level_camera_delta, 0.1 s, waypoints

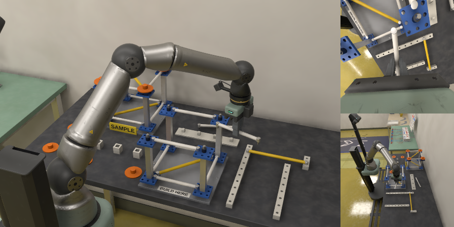R 214 816 1160, 0 100 0, 61 -1 79, 11. Base. Camera 1032, -1 54 84, 100 2 0

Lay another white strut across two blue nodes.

R430470519500548501489
